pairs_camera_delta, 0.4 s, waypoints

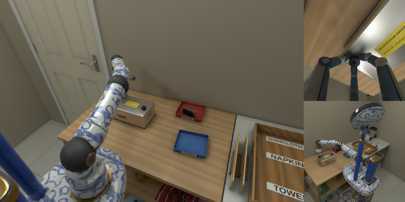R -197 -40 1249, 5 79 61, -30 59 -75, 28, tips 0 -22 146, 18 11 147, -20 11 147. Base. Camera 828, -5 -80 -60

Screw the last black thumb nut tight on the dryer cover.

position x=-1 y=+0 z=+0 rotation rx=+0.0 ry=-1.8 rz=-1.5 grip=-19 thumb thumb_x=+0 thumb_y=+8 thumb_z=-4 index index_x=-12 index_y=-7 index_z=-6 middle middle_x=+12 middle_y=-6 middle_z=-6 | base forward=+0 left=+0 turn_left=+0.0
